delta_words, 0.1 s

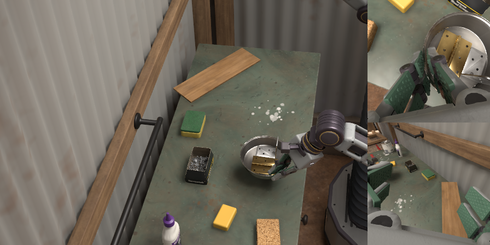R 202 1120 1746, -65 34 -68, -58 35 73, 112. L 170 1344 1144, -53 84 11, -42 -38 83, 8. Camera 1434, -5 70 71, 100 8 0

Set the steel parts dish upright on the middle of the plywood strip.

R right 0 tipaway 0 L right 1 up 1 tipaway 1 tipleft 1 close 7
